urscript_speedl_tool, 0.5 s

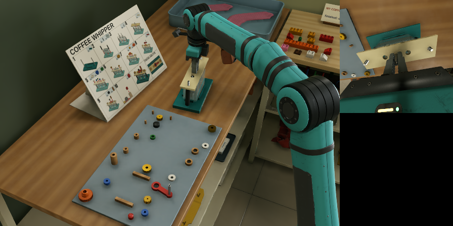R 102 851 1211, 1 100 4, 32 -5 95, 9. Camera 980, 0 67 75, 100 -1 0

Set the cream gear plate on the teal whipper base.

speedl(in_tool([0.001, 0.001, 0.011, 0.04, 0.00, 0.00]), a=5)
rq_move(255)
